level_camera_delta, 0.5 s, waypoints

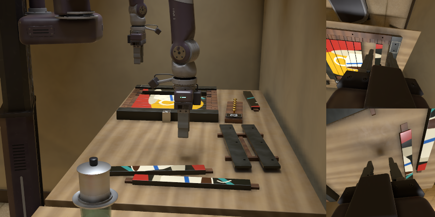R 58 370 1115, 0 100 0, -11 0 -99, 47. L -110 287 1858, 0 100 0, 19 0 98, 41. Base. Camera 456, 0 26 96, 100 0 0

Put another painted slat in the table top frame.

R510519327500500499503 L500500499 B500500500
